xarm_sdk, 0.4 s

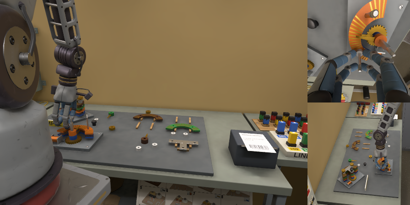R 617 281 74, -9 19 -98, -91 -42 0, 14, tips 19 -13 147, 18 17 148, -18 9 145, -18 -9 145. Base. Camera 84 -312 388, 87 38 -31, 40 -92 1
arm.set_servo_cartesian([616.9, 280.7, 74.3, 179.9, 11.9, -65.2])
arm.set_gripper_position(92)
arm.move_thumb(18.8, -12.6, 146.6)
arm.move_index(18.4, 17.0, 147.7)
arm.move_middle(-18.4, 9.0, 145.0)
arm.move_ring(-18.4, -8.8, 144.9)
base.move(0.0, 0.0, 0.0)

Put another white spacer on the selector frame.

arm.set_servo_cartesian([617.0, 280.8, 74.9, 180.0, 11.9, -65.2])
arm.set_gripper_position(114)
arm.move_thumb(18.8, -14.7, 146.7)
arm.move_index(18.4, 18.0, 147.7)
arm.move_middle(-18.4, 11.0, 145.0)
arm.move_ring(-18.4, -10.8, 144.9)
base.move(0.0, 0.1, 0.0)
